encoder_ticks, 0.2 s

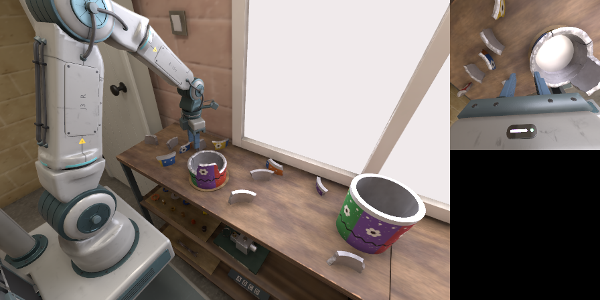R joints -5 17 2 118 7 45 23, 476 72 129, -1 9 -100, -34 -94 -8, 38. Torso joints 462. Camera 35 -432 579, 63 50 -60, 61 -80 -2
1992,2243,2075,3393,2123,2555,2304,38,462

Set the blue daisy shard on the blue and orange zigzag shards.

1957,2316,2111,3325,2124,2552,2284,38,462
